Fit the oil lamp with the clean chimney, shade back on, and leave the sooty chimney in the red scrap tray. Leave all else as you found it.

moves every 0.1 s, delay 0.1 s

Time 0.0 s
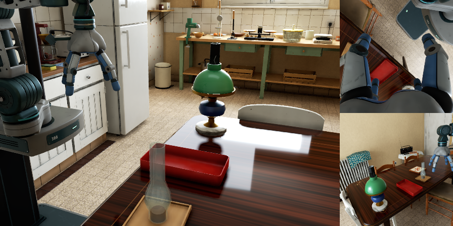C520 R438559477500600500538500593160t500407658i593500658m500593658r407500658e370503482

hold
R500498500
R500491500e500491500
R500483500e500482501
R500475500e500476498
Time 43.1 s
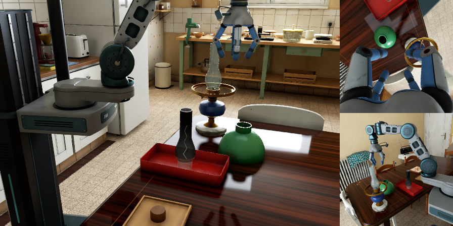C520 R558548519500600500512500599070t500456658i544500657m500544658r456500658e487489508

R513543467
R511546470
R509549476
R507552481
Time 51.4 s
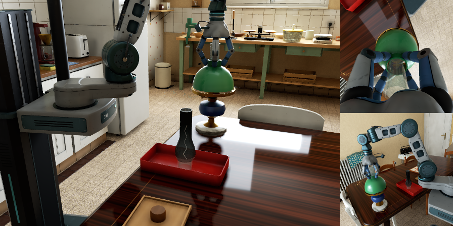C520 R544558556500600500513500599049t500467657i534500657m500535657r465500657e478485528

R500504500t500513495i478501491r523501490
R500504500
R499504500
R499504500
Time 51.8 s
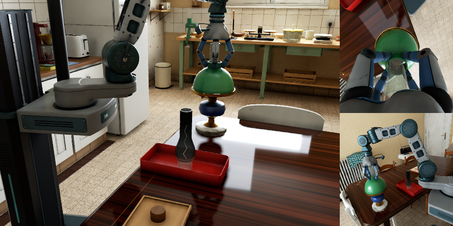C520 R544560556500600500513500599049t500467657i534500657m500535657r465500657e478485528

R500504500i478501491r523501490
R500504500i478501491r523501490
R500504500i478501491r523501490
R500499500i478501491r523501490
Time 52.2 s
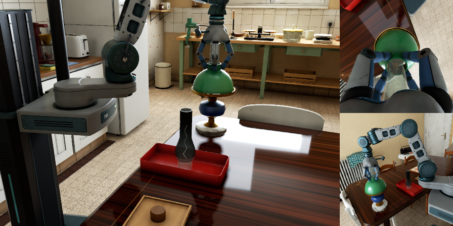C520 R544561556500600500513500599049t500467657i534500657m500535657r466500657e478485528

Ri478501491r523501490
Ri478501491r523501490
Ri478501491r523501490
Ri478501491r523501490
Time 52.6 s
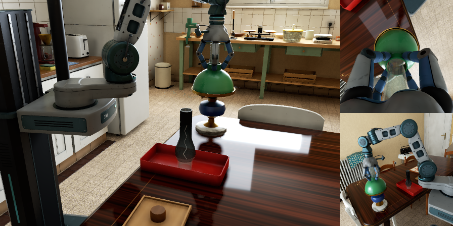C520 R544561556500600500513500599051t500466657i535500657m500536658r464500658e478485528

Ri478501491r523501490
R500500500t500509497i484501494m500483494r517501494
Rt500503500i495500499m500495499r505500499
Rt500499500i501500500m500501500r499500500
Rt500497500i503500500m500503500r497500500
Rt500494500i505500500m500505500r495500500
Rt500489500i511500500m500510500r490500500
Ri509500500
Rt500495500i506500500m500505500r495500500
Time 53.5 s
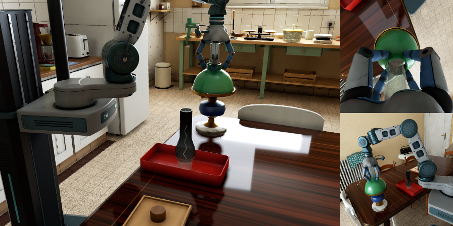C520 R544561556500600500513500599069t500456657i544500657m500544658r456500658e478485528

Ri501500500
hold
R500498500
R500490500
R500480500
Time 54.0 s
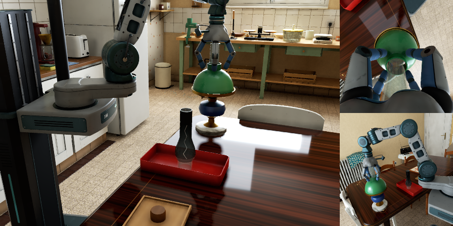C520 R544560556500600500513500599072t500455657i545500657m500546658r454500658e478485528

R499468499
R500461499
R500458500
R500457500
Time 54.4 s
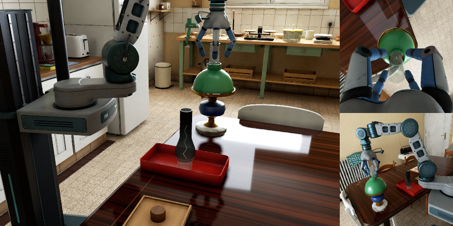C520 R544545556500600500513500599072t500455657i545500657m500546658r454500658e477485528

R498455499
R495454497
R488459492
R479467486
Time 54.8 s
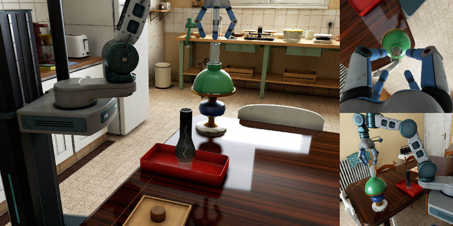C520 R542526555500600500513500599072t500455657i545500657m500546658r454500658e478485529

R469479478
R461490473
R457500471
R457507471
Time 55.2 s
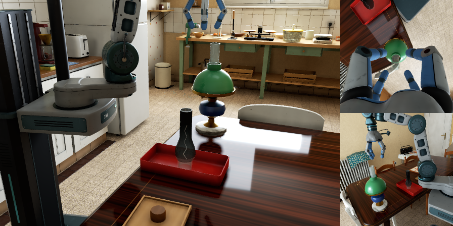C520 R527521545501600500513500599072t500455657i545500657m500546658r454500658e463481520

R459513472
R463515474
R470514479
R479510485
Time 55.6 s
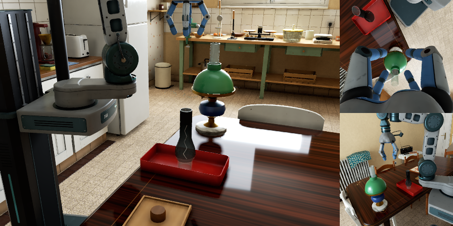C520 R511527534501600500513500599072t500455657i545500657m500546658r454500658e445481511

R490505493
R497502498
hold
hold
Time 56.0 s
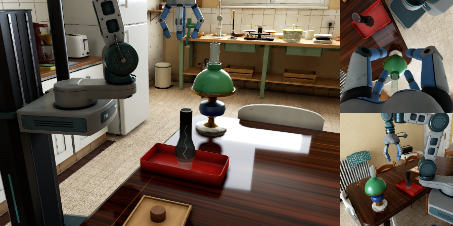C520 R509528532500600500513500599072t500455657i545500657m500546658r454500658e443482510

hold
hold
hold
hold
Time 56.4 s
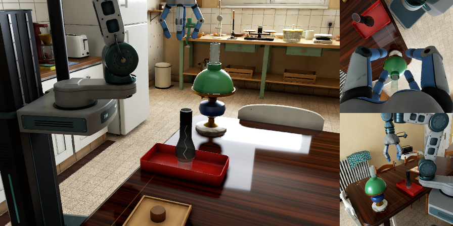C520 R509528532500600500513500599072t500455657i545500657m500546658r454500658e443482510

hold
hold
hold
hold
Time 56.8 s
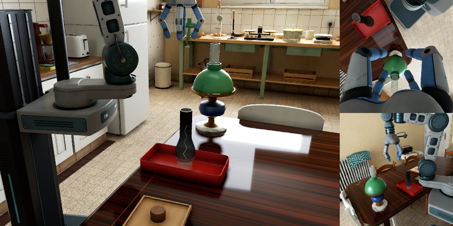C520 R509528532500600500513500599072t500455657i545500657m500546658r454500658e443482510

done
